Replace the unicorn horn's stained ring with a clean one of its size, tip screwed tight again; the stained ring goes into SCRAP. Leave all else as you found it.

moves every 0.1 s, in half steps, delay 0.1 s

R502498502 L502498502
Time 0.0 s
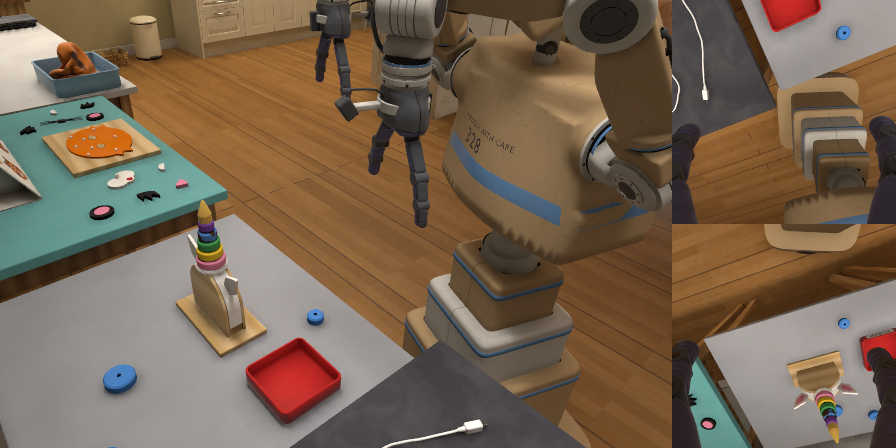C533 R496572489500600504534504406126t500426646i500574647e542518522 L519581406501600500465500594126t500575646i500426647e575520407

R502494502e498496500 L502492502e498496504
R504480502e501482506 L504480502e507478505
R504464504e501464508 L504464502e513458507
R504450504e504456502 L504450504e513448513
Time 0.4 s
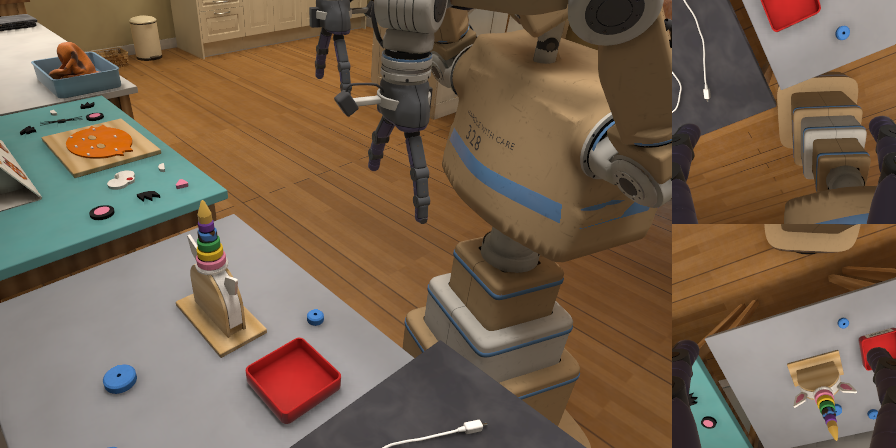C533 R496570489500600504534504406126t500426646i500574647e542516523 L519578406501600500465500594126t500575646i500426647e576518408

R502440502e510454495 L502440502e512446517
R502442502e507456493 L502440502e510448515
R502450502e500458498 L502450502e507452507
R500456502e496460500 L502456502e504456502
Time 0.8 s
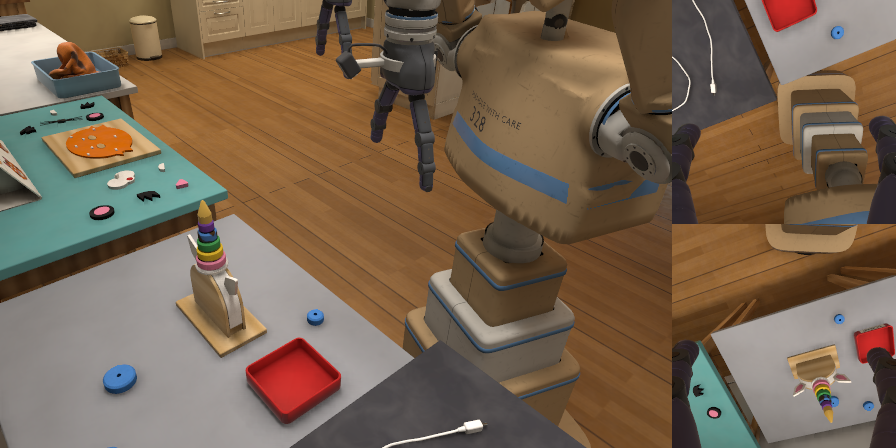C533 R497558489500600504534504406126t500426646i500574647e544506523 L520567406501600500465501594126t500575646i500426647e579506411

R500456502e496458500 L502456500e500456500
R502464502e492458505 L502462500e497460494
R502476502e489466509 L502476502e495470490
R502492502 L502492502
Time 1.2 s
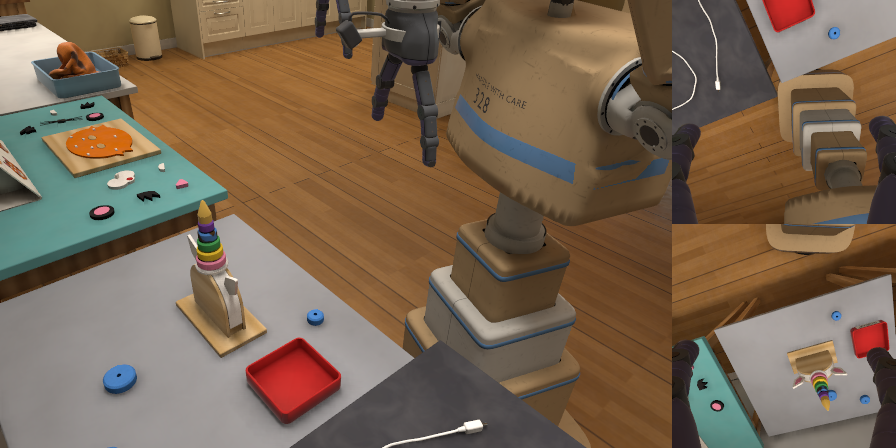C533 R496551489500600504534504406126t500426646i500574647e544496524 L520559406501600500465500594126t500575646i500426647e580496411

hold
hold
hold
hold
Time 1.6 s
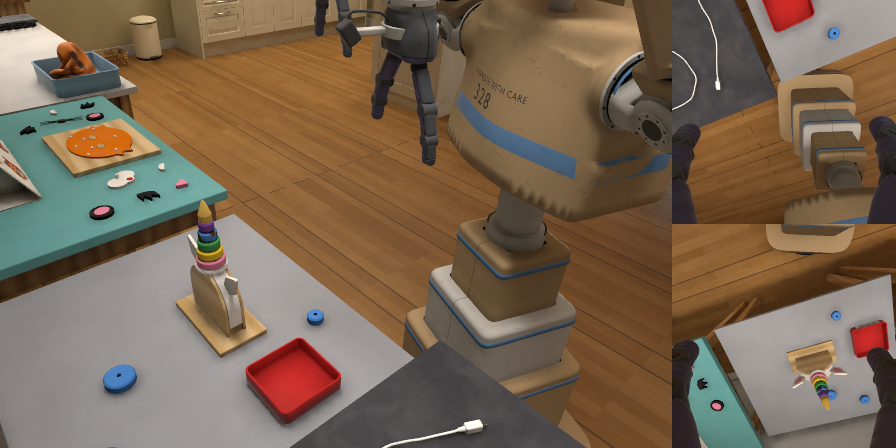C533 R496551489500600504534504406126t500426646i500574647e543494525 L519559406501600500465500594126t500575646i500426647e580495410

B502498503
B507492511
B515484523
B523475536
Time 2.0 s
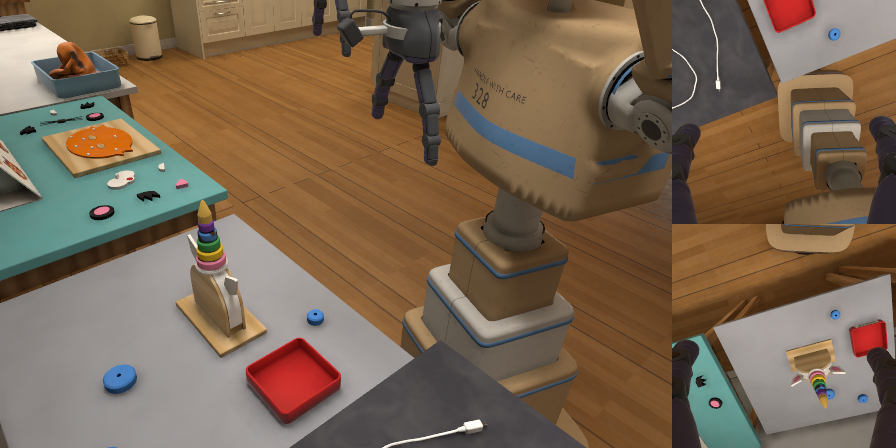C533 R494550488499600504536504407126t500426646i500574647e541494525 L520559405501600500463500593126t500575646i500426647e579495410

B530468547
B537462557
B542457564
B545455567
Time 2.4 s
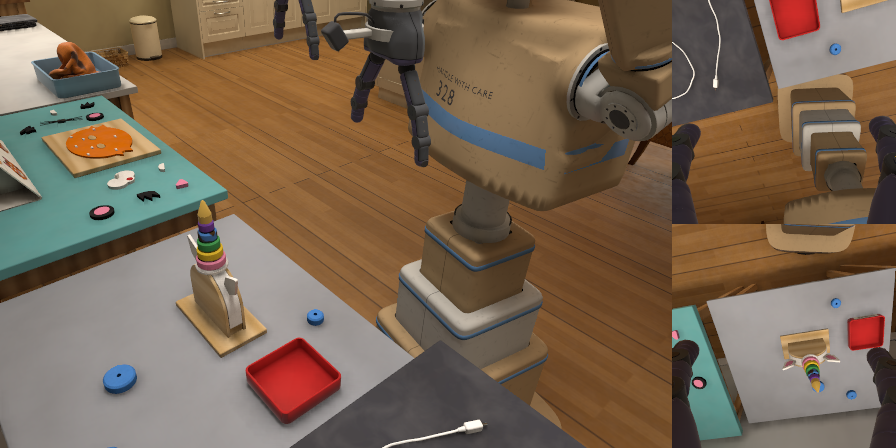C533 R477550481499600504549504413126t500426646i500574647e521495525 L514559403501600500450500587126t500575646i500426647e573495416

B546455568
B545455568
B543456565
B539461559
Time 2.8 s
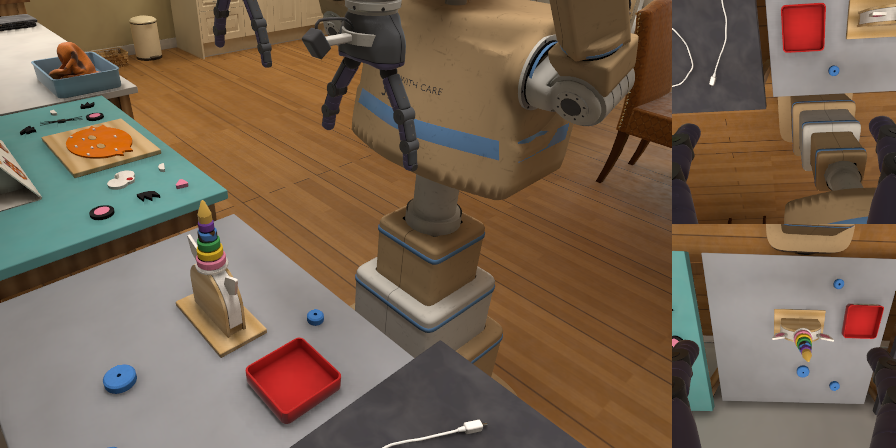C533 R458550470499600504563504423126t500426646i500574647e491494519 L508559399501600500436500577126t500575646i500426647e564495423

B533466551
L506498499 B526472541
B519480528
B510489515
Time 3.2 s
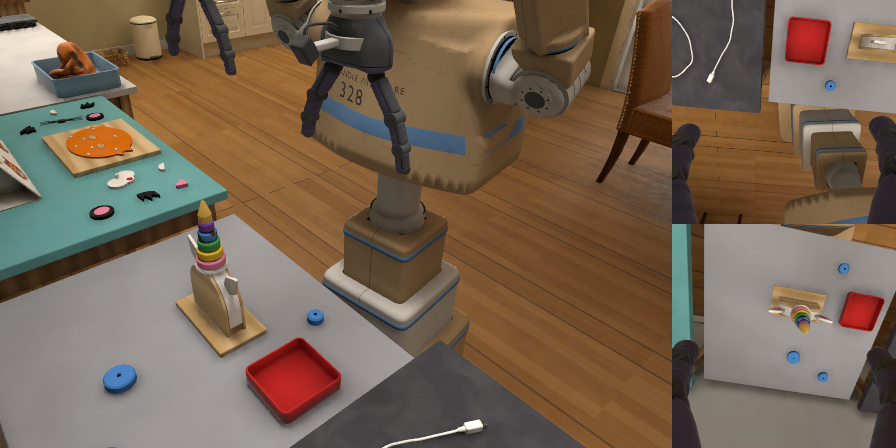C533 R444551457498600504574504433126t500426646i500574647e469494511 L504559395501600500425501566126t500575646i500426647e556495427

hold
hold
R504498502
hold
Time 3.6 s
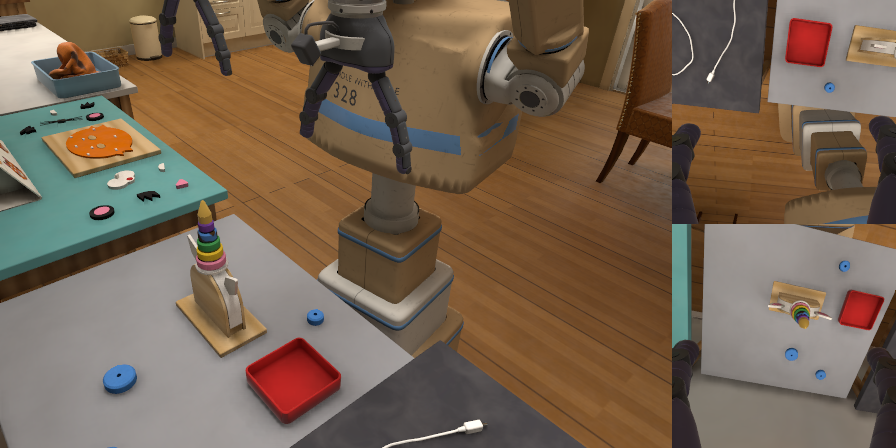C533 R442550455498600503576504435126t500426646i500574647e465494510 L504559394501600500423500564126t500575646i500426647e555494428

hold
hold
hold
hold
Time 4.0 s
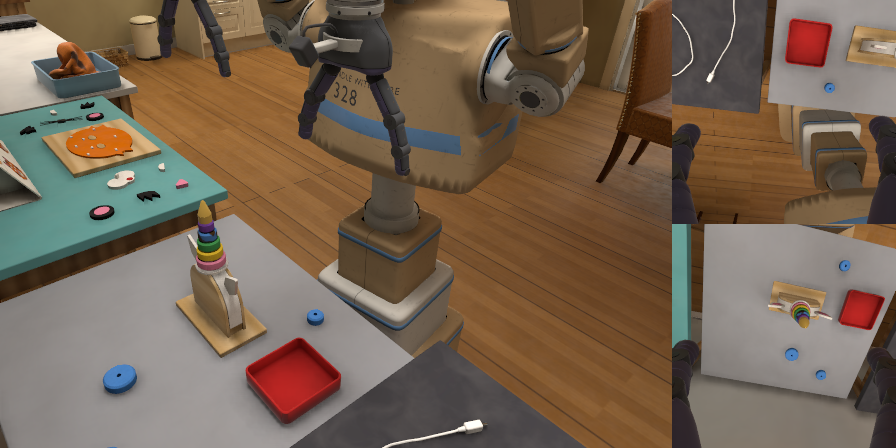C533 R442550455498600504576504435126t500426646i500574647e465494509 L503559394501600501423500564126t500575646i500426647e554495428

R502514496500498500500t500512500i500488500
R501534488500494500500
R500560478500490500500t500511499i500489499
R501576470500488500500t500507499i500490499
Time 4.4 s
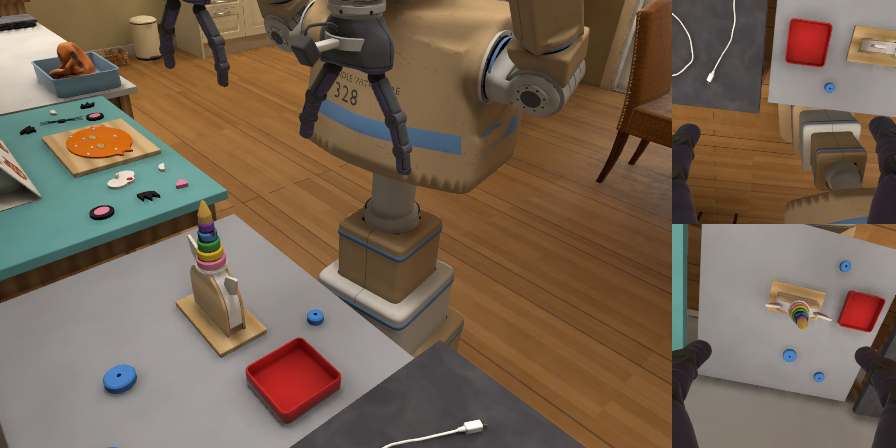C533 R442555453498600504578504437109t500437646i500563647e463495508 L504559394501600500423500564126t500575646i500426647e554495428

R502586466498486500500t500506500i500489500
R504592463498484500500t500506500i500488500
R502596462498484500500t500506500i500488500
R500594464498486500500t500507500i500488500
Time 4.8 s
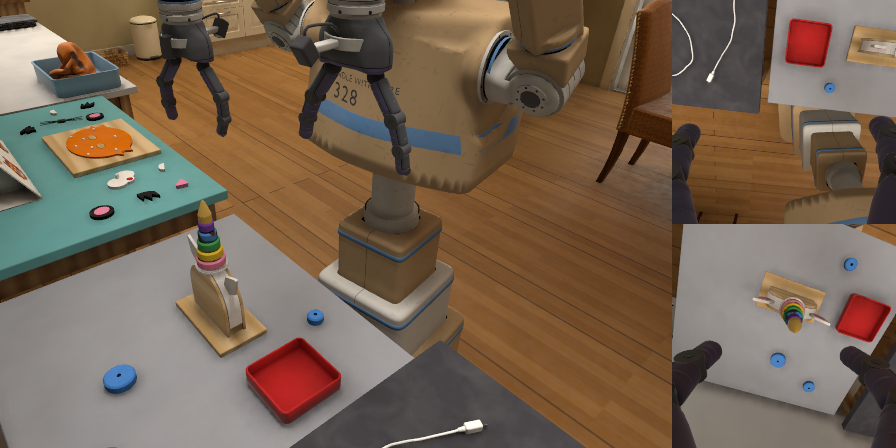C533 R442574445497600504584504446089t500444646i500550647e453502503 L503559394501600500423500564126t500575646i500426647e554495428

R501586470498488500500t500507500i500488500
R502576478498490500500t500508500i500489500
R503562488t500508500i500495500
R502542496t500508500i500496500
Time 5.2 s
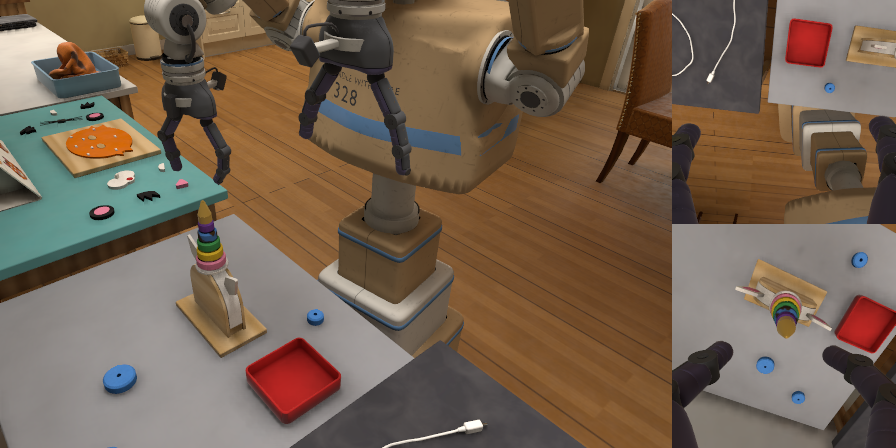C533 R442592438497600504588504453066t500454646i500537647e447512495 L503559394501600500423500564126t500575646i500426647e554495428

R500522502t500508500
R500506504t500503500i500493499
Rt500517497i500473493
Rt500505499i500493499
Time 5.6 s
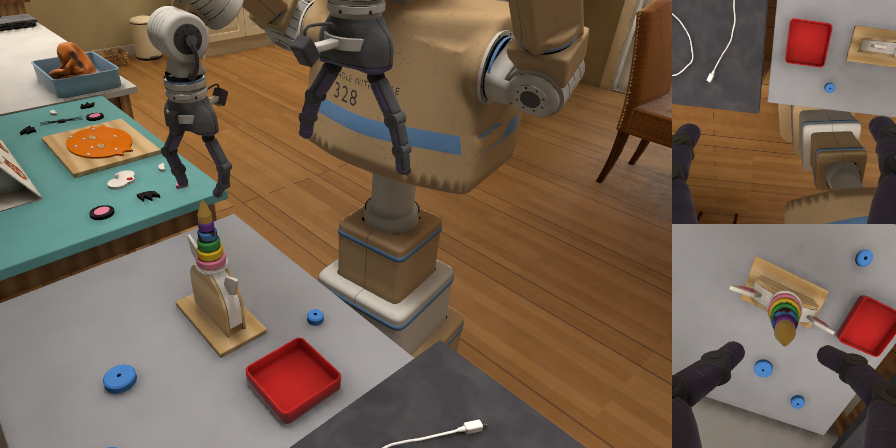C533 R442597438497600503588504453056t500461646i500534646e445515494 L503559394501600500423500564126t500575646i500426647e554495428

Rt500501500i500507501
hold
hold
R502496504
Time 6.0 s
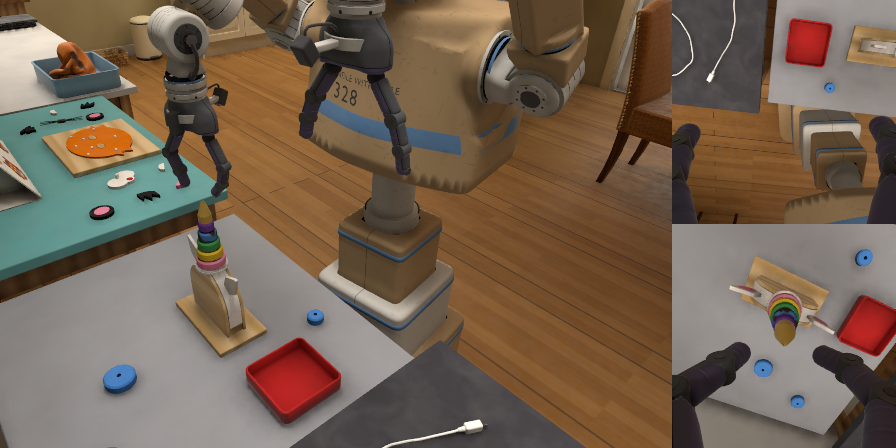C533 R442597438497600503588504453049t500466646i500532646e445515494 L503559394501600501423500564126t500575646i500426647e554495428

hold
R500496504
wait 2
R500516502
R500534500
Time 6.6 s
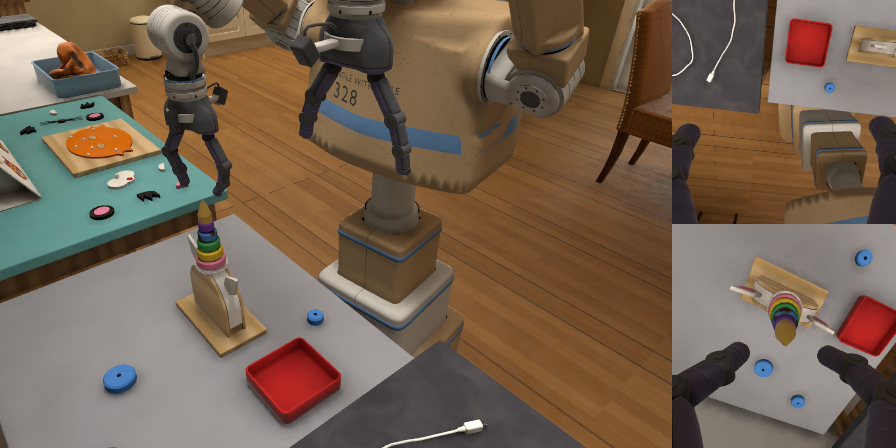C533 R442596438497600503588504453052t500465646i500534646e445515494 L503559394501600500423500564126t500575646i500426647e554495428

R500548500
R500550502e491524487
R500542504
R502530504
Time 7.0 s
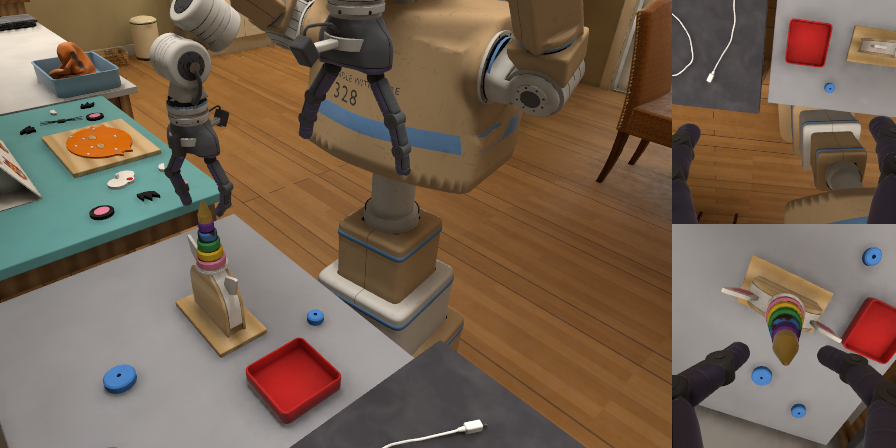C533 R442607437497600503588504453052t500465646i500534646e442520492 L503559394501600500423500564126t500575646i500426647e554495428

R502514504
hold
hold
R500498502500544500500
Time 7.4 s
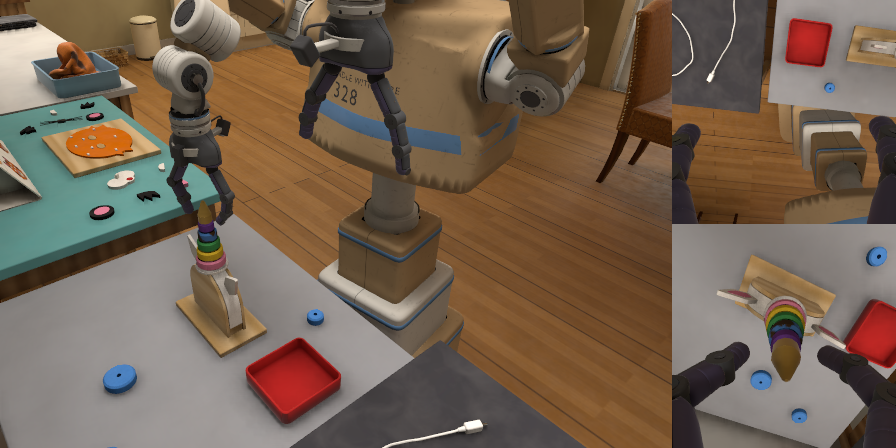C533 R442610438497600503588504453052t500465646i500534646e441521491 L503559394501600500423500564126t500575646i500426647e554494427

R500498502500590500500
R500498502500614500500
R500498502500614500500
R500498504500614500500e495520492
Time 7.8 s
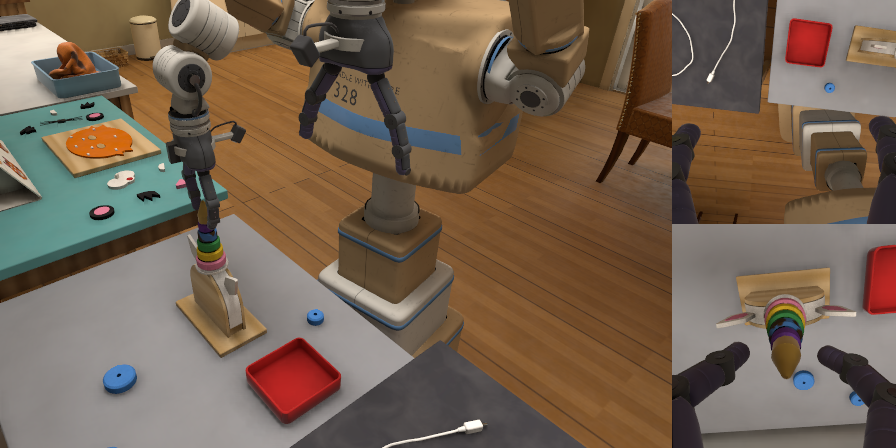C533 R442610438499600504553504416052t500465646i500534646e439525491 L503559394501600500423500564126t500575646i500426647e554494428

R502498504500606502500e502508496
R502498504500570502500
R502498504500528500500
hold
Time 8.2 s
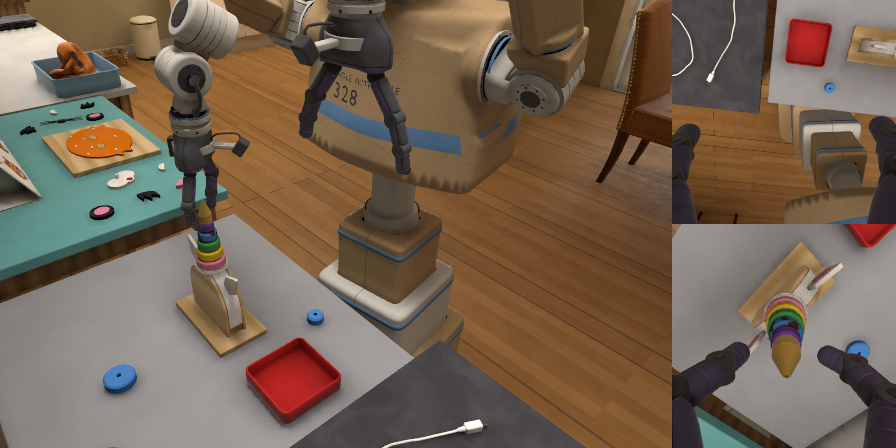C533 R443610438501600504485504401052t500465646i500534646e438527490 L503559394501600500423500564126t500575646i500426647e554495428

hold
R500500500t500504500i500495500
hold
R502500500t500504500
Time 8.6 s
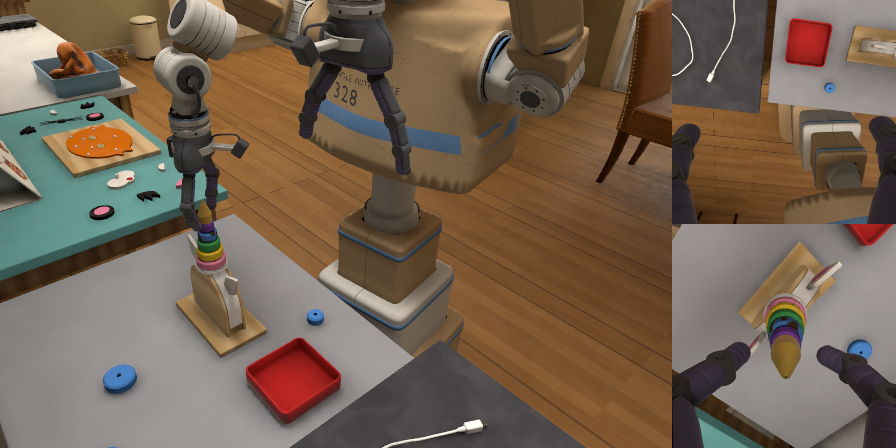C533 R443610438502600504484504401051t500466646i500533646e438527490 L503559394501600500423500564126t500575646i500426647e554495428

Rt500504500i500496500
Rt500504500i500496500
Rt500504500i500496500
Rt500504500i500496500
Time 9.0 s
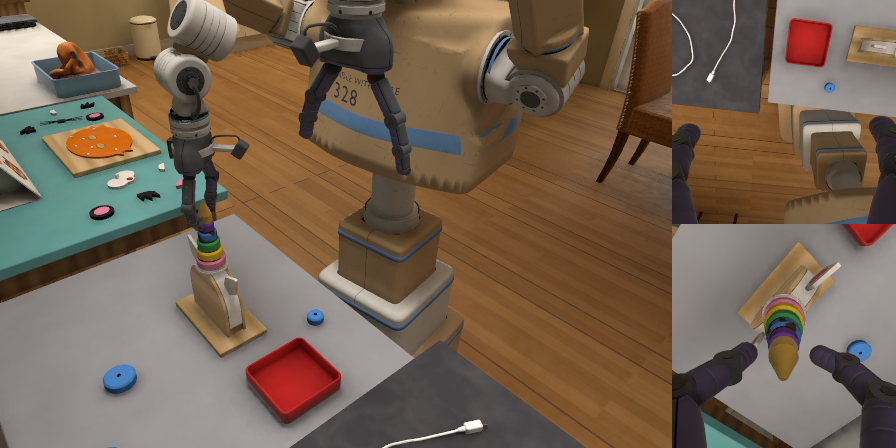C533 R443610438502600504484504401038t500472646i500527646e438528490 L503559394501600500423500564126t500575646i500426647e554495428

Rt500504500i500496500
Rt500504500i500496500
Rt500504500i500496500
Rt500504500i500496500
Rt500504500i500496500
Rt500504500i500496500
Rt500504500i500496500
Rt500501500i500496500
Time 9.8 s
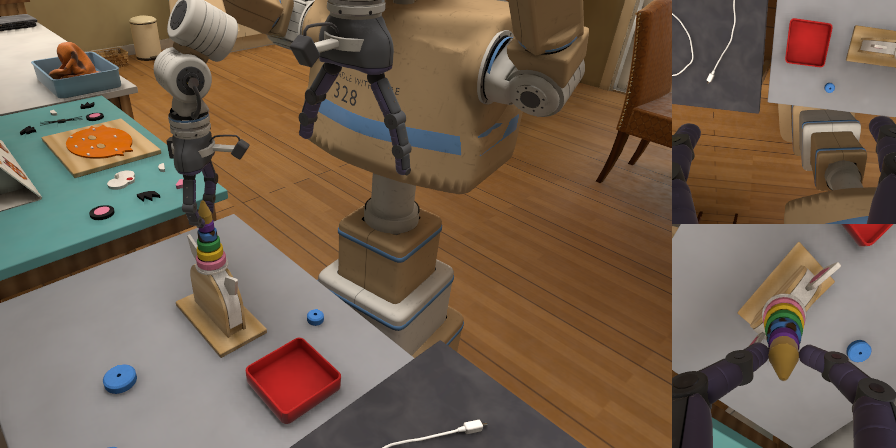C533 R443610438502600504484504401022t500480646i500519646e438528490 L503559394501600500423500564126t500575646i500426647e554495428

Rt500503499i500494498
Rt500512495i500482492
Rt500521490i500471485
Rt500523489i500469483
R500498504500496500500i500469484
R500498504500476500500
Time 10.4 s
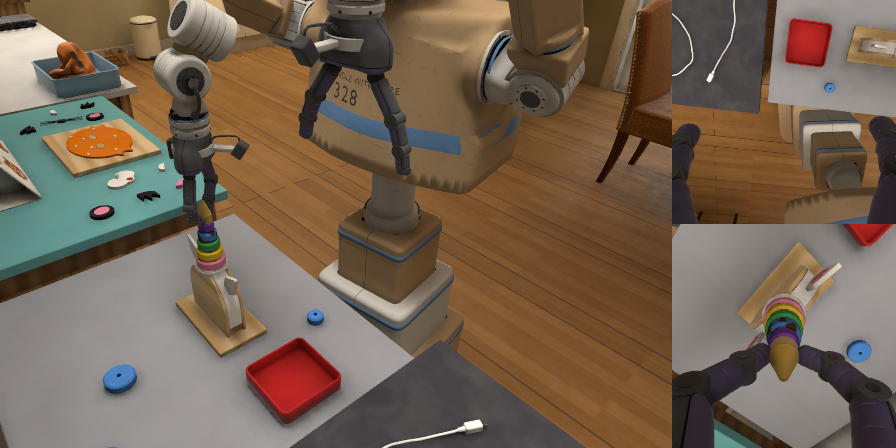C533 R443611438502600504484504401016t500483645i500516645e438528490 L503559394501600501423500564126t500575646i500426647e554495428

R502498504500452500500
R502496504500422500500
R502496502500398500500e516480502
R500498502500386500500
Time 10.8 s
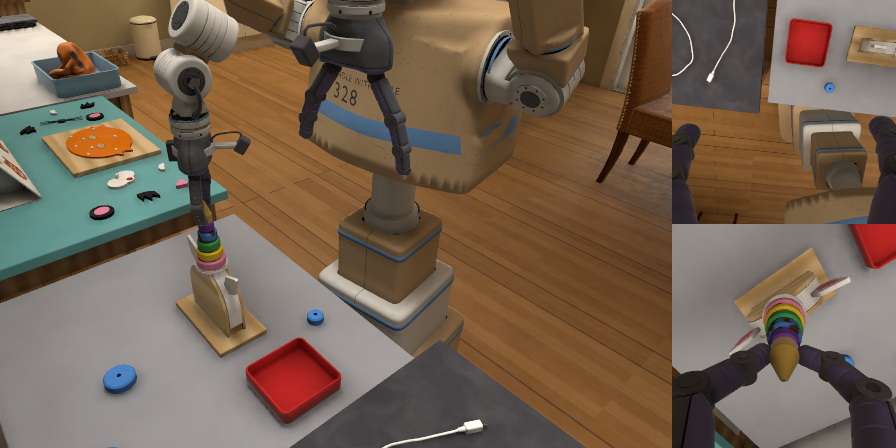C533 R443611438500600504516504401016t500484645i500516645e439526490 L503559394501600500423500564126t500575646i500426647e554495428

R500498504500386500500
R500498504500384500500
R500496504500382500500
R500498504500382500500e504500498
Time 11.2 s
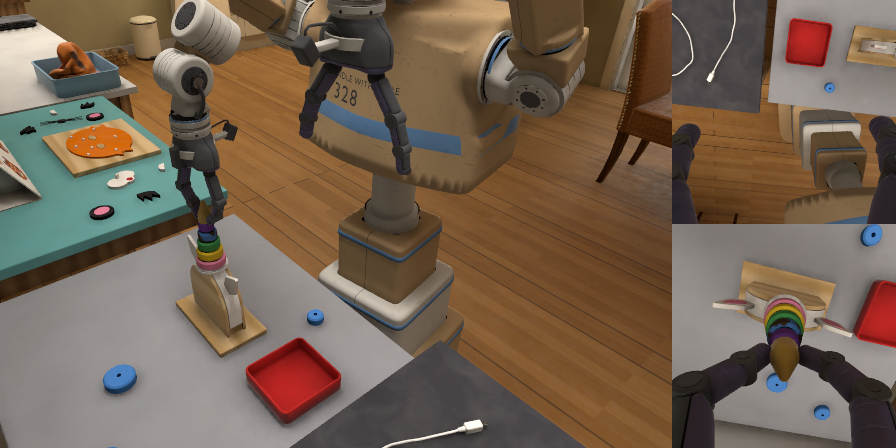C533 R442611437497600503584504445016t500484645i500516645e442522491 L503559394501600500423500564126t500575646i500426647e554495428

R500498502500384498500e498508496
R500498502500386498500e498508496
R500498502500382500500e502504496
R502498504500386500500e502504496
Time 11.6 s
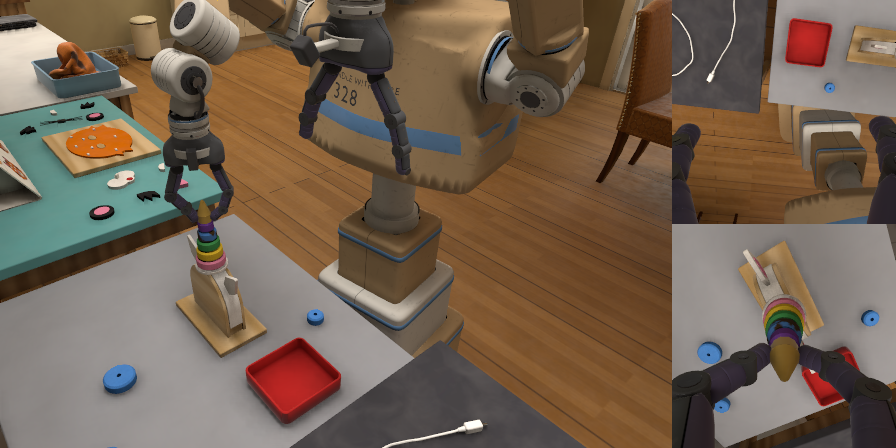C533 R442611436497600500596503527016t500484645i500516645e442521491 L503559394501600500423500564126t500575646i500426647e554495428

R502498504500384500500e502502498
R500498502500386500500e504502498
R500498502500384500500e502502500
R500496502498384500500e500504498
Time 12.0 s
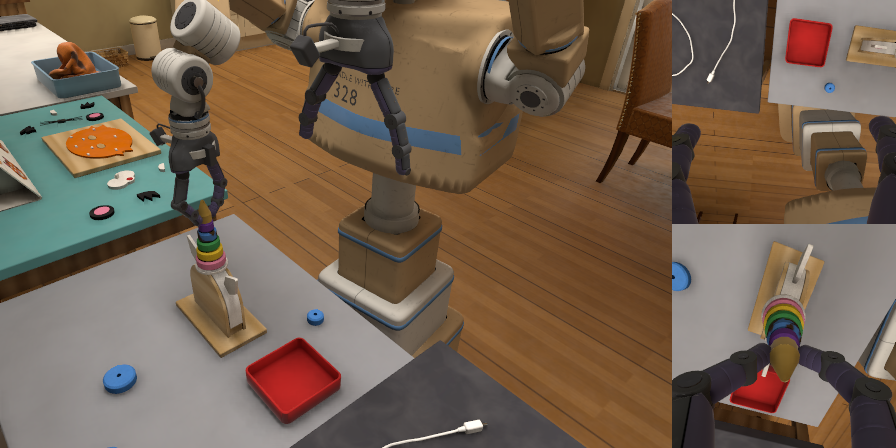C533 R443611435498600498545503589016t500484645i500516645e443521491 L503559394501600500423500564126t500575646i500426647e554495428

R500496504498384500500e498504498
R500498504500386500500
R500498504500382500500e504502496
R500496502500384500500e500506496
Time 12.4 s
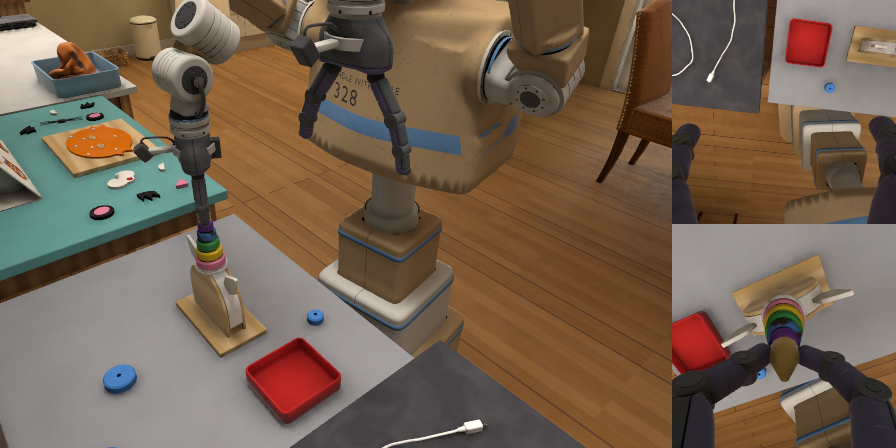C533 R444611435500600497464503593016t500484645i500516645e443521491 L503559394501600500423500564126t500575646i500426647e554495428

R500498502500384498500e498508496
R502498502500382500500e502504498
R502496504500384500500
R502496504500384500500
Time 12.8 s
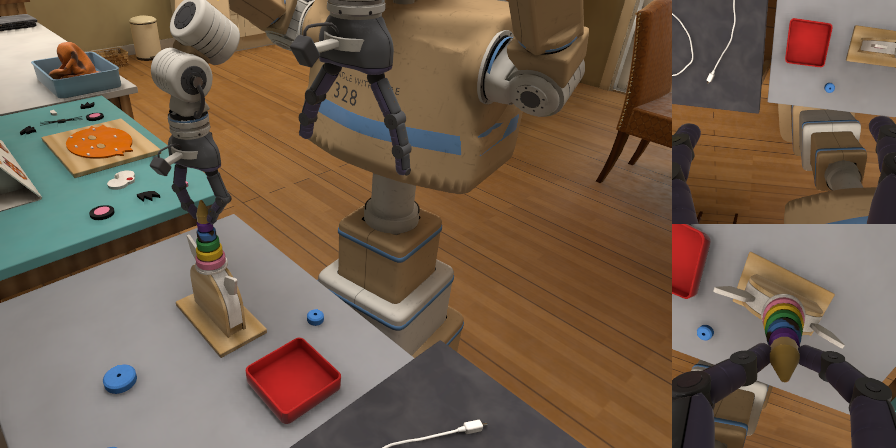C533 R445611436503600498407504536016t500484645i500516645e443521491 L503559394501600501423500564126t500575646i500426647e554495428

R500498502500392500500t500516493i500476489
R500498502500434500500t500506498i500491497
R500498502500480498500t500499500i500501500
R500498502500506498500t500497500i500503500
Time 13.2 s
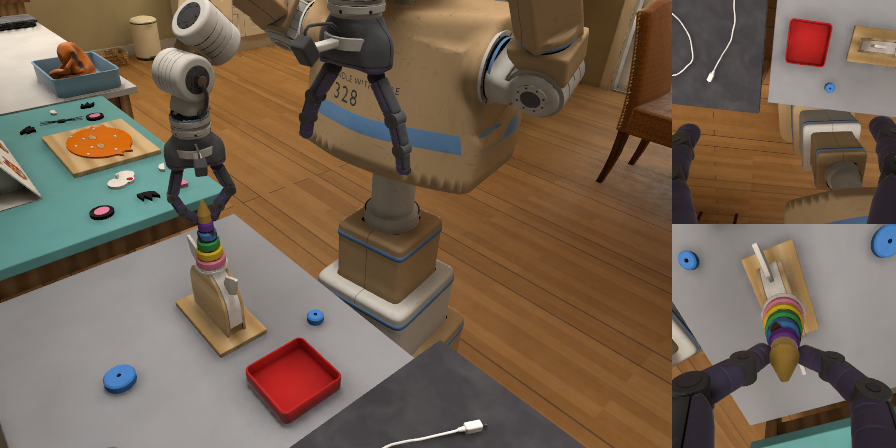C533 R445611437503600501405504470016t500484645i500516646e446518491 L503559394501600500423500564126t500575646i500426647e554495428

R500498502500518500500t500495500i500505500
R502498504500552502500t500489500i500511500
R502498504498590500500t500490501
R500498504498612500500t500494501i500506501
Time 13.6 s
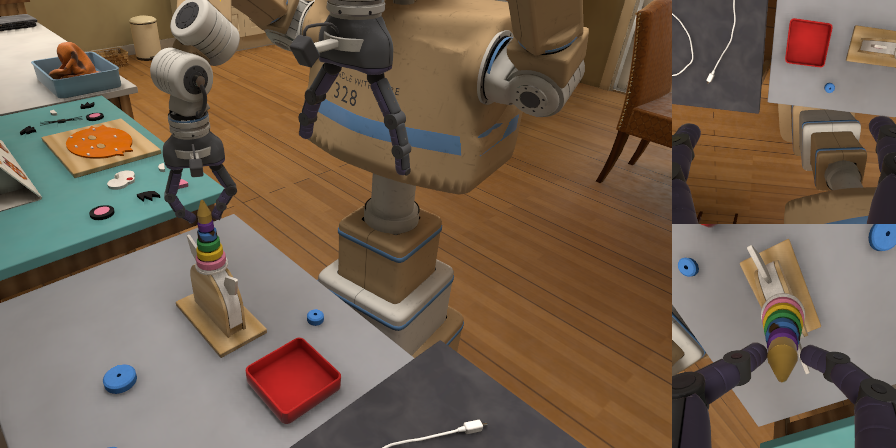C533 R445610437504600500402504483028t500477645i500522646e445519491 L503559394501600501423500564126t500575646i500426647e554495428

R500498502500614500500
R502498502502612500500
R502498502500612500500
R502496504500614502500
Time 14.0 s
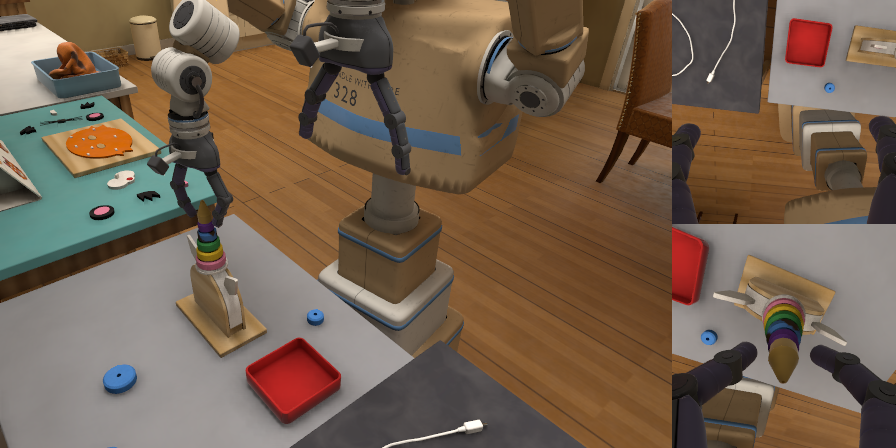C533 R444611435503600497420504560040t500471646i500528647e441523491 L503559394501600500423500564126t500575646i500426647e554495428

R500498504500614502500
R500498504500612500500
R500498504500614500500e499510494
R502498504500612500500e507500493
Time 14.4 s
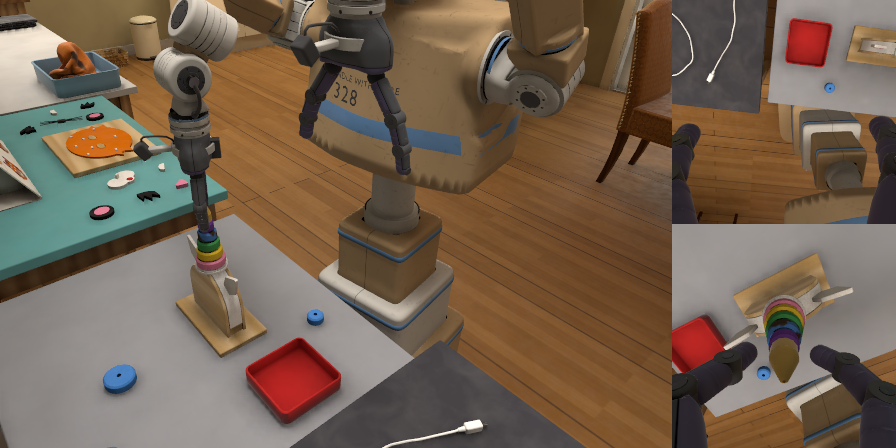C533 R443610435500600496490504599040t500471646i500528647e438527490 L503559394501600500423500564126t500575646i500426647e554495428

R502496502500614502500e508500495
R502498504500616500500e505504493
R502498504500614500500e504502496
R500498504500616500500
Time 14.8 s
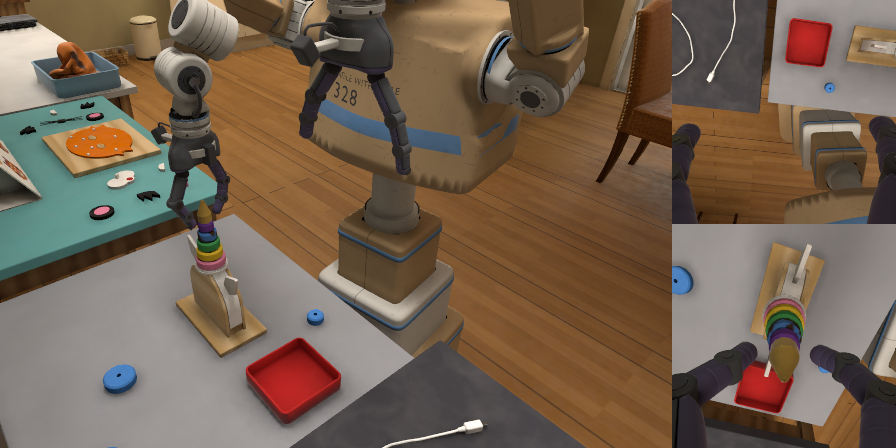C533 R442610435497600498565504576040t500471646i500528647e439527490 L504559394501600500423500564126t500575646i500426647e554495428

R500498502500612500500e504504496
R500498502500612500500e506500497
R502496504500612500500e506502495
R502496504500614500500e502506496
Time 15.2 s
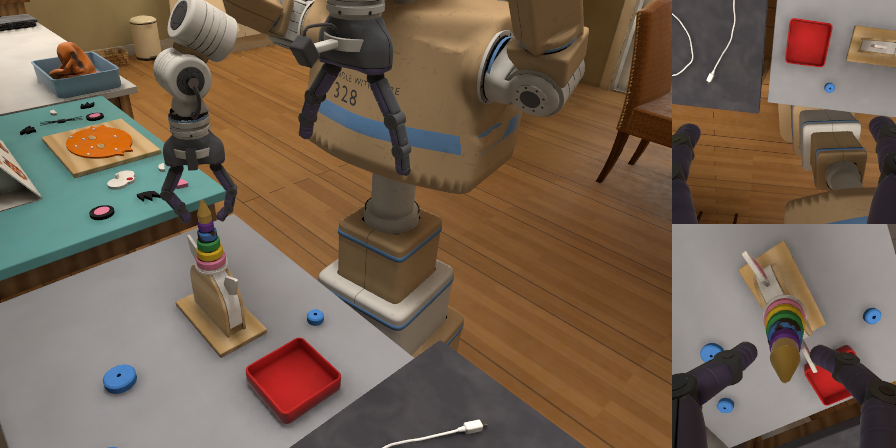C533 R441610436496600501600504504040t500471646i500528647e439527490 L503559394501600501423500564126t500575646i500426647e554495428

R500498504500616500500e502502498
R500498502500614500500e504500498
R502498502500614500500e504502498
R502498502500612500500e504504496
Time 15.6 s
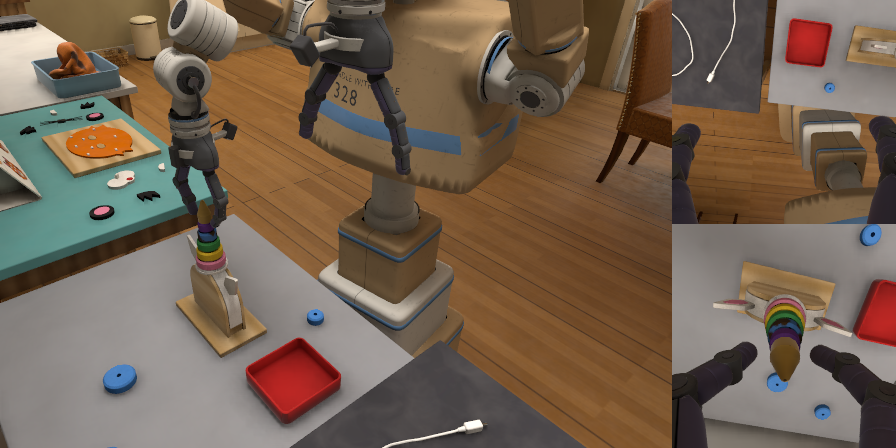C533 R442610437498600504570504429040t500471646i500528647e439527490 L503559394501600500423500564126t500575646i500426647e554495428

R500498504500614500500e502502498
R500498504500616500500e502502498
R500498504500606500500
R500496502500568500500
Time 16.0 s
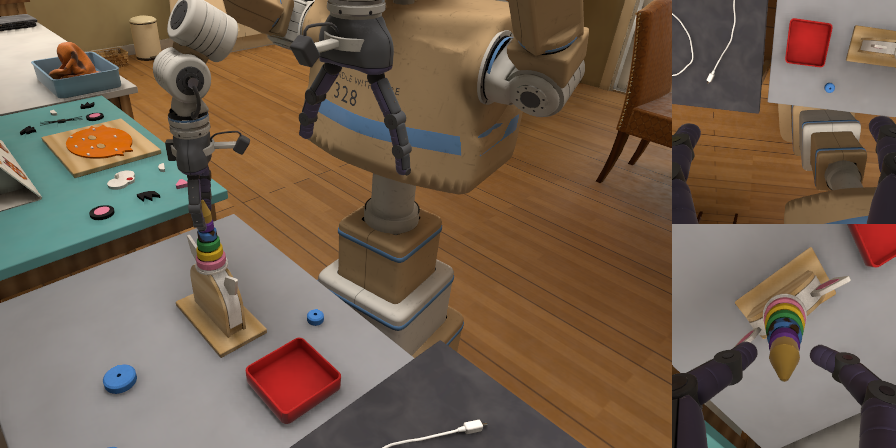C533 R443610438501600504496504400040t500471646i500528647e439527490 L503559394501600501423500564126t500575646i500426647e554495428

R500498504500528500500e502502498
hold
hold
Rt500501500i500499500
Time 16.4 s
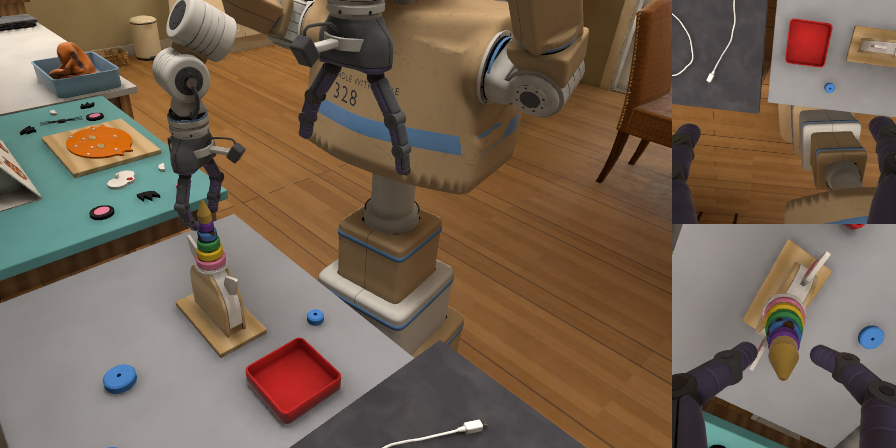C533 R443610438503600504466505406040t500471646i500528647e438528490 L503559394501600500423500564126t500575646i500426647e554495428

R502498504t500504499i500494499
Rt500505500i500495500
Rt500505500i500495500
R502496504t500504500i500495500
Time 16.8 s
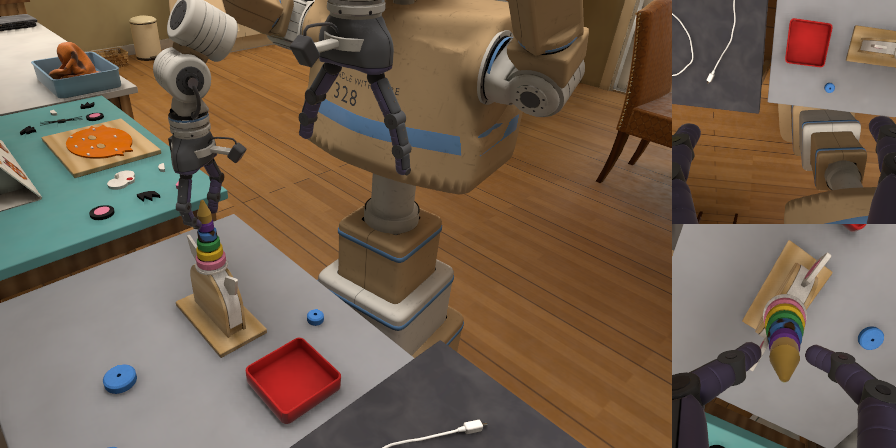C533 R444610438503600504466504406032t500475646i500524647e438527490 L503559394501600500423500564126t500575646i500426647e554495428

Rt500505500i500495500
Rt500505500i500495500
Rt500505500i500495500
Rt500505500i500495500
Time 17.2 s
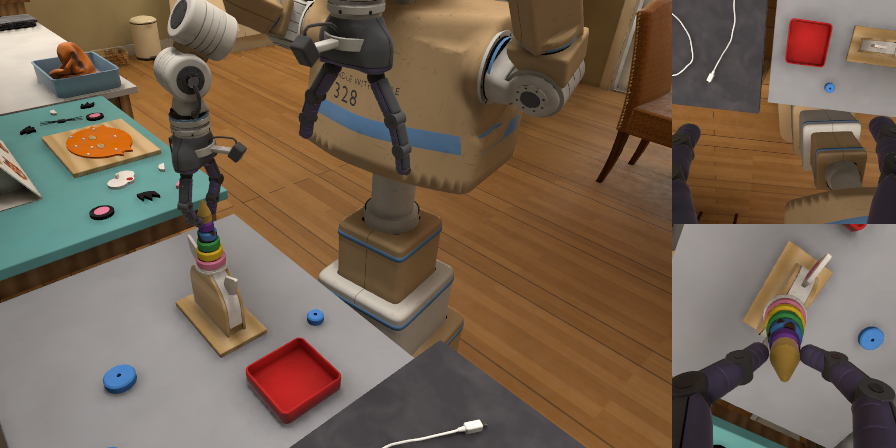C533 R444610438503600504466504406021t500481646i500519647e438527490 L503559394501600500423500564126t500575646i500426647e554495428

Rt500501499i500498499
Rt500506497i500490496
Rt500511495i500482492
Rt500514495i500479491
R502498502500494500500
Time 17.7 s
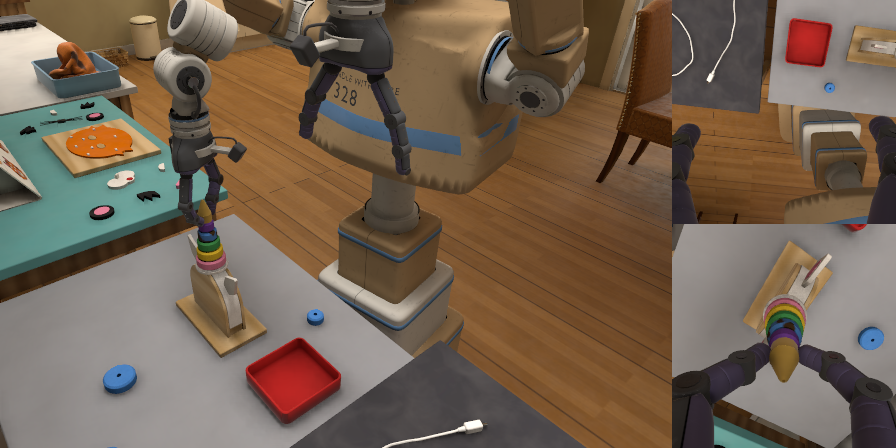C533 R444610438503600504466504406017t500483645i500517646e438527490 L503559394501600500423500564126t500575646i500426647e554495428

R502498502500454500500t500513495
R500496504498412500500
R500496504498390500500
R500498504500386500500
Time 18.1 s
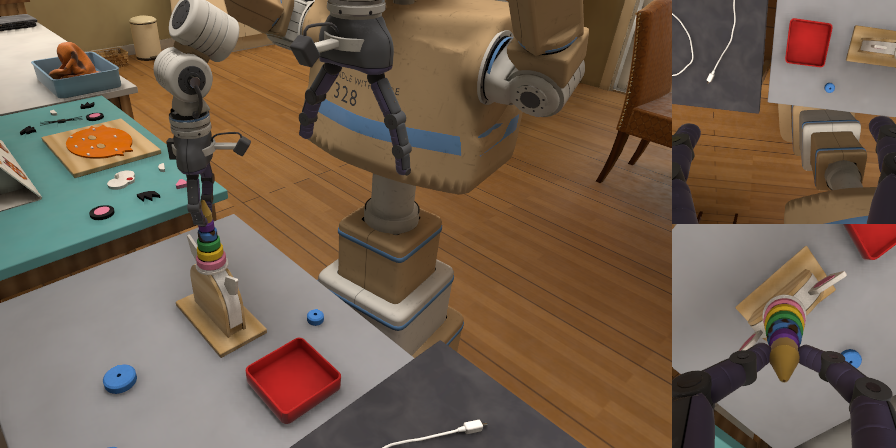C533 R443610438501600504507504400017t500483645i500517646e439526490 L503559394501600501423500564126t500575646i500426647e554495428

R502498504500382500500e520478500
R502496504500382500500
R502496504500386500500
R500498502500384500500e506500497
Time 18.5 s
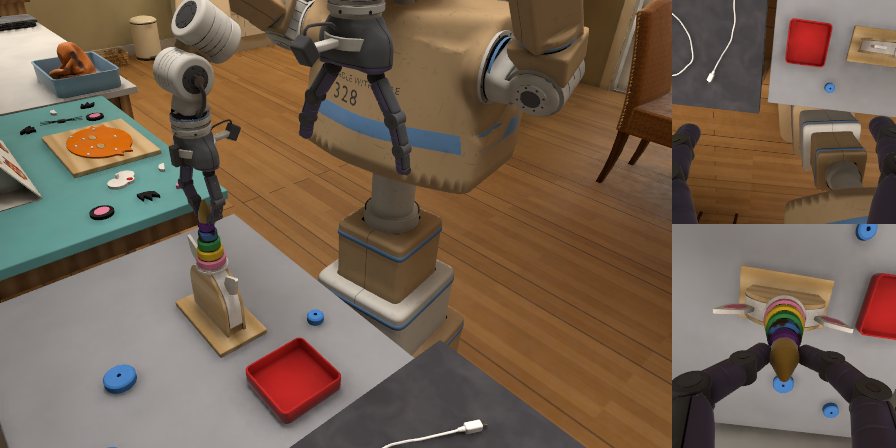C533 R442610438498600504579504439017t500483645i500517646e442521491 L503559394501600500423500564126t500575646i500426647e554495428

R500496502500386500500e498506498
R500496502500384498500e498508496
R500498502500384500500e500504498
R500498504500382500500
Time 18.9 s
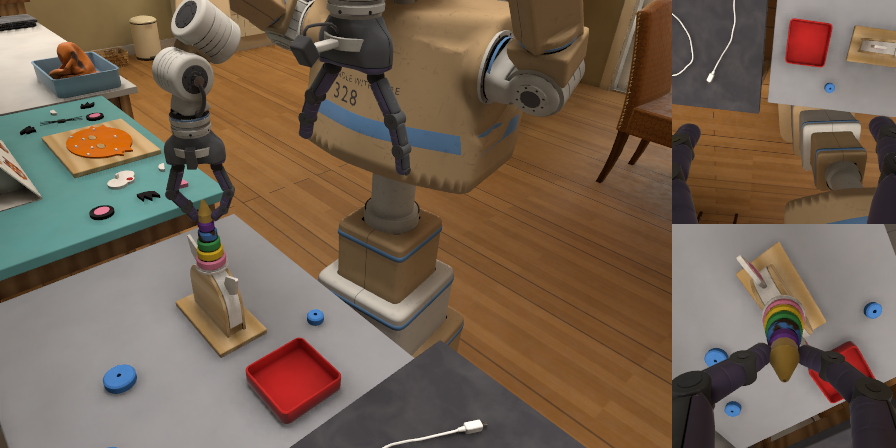C533 R442610436497600501598503517017t500483645i500517646e443521491 L503559394501600500423500564126t500575646i500426647e554495428

R502496504500382500500e502502498
R502496504500384500500e498508496
R502498502500386500500e500508496
R500498502500382500500
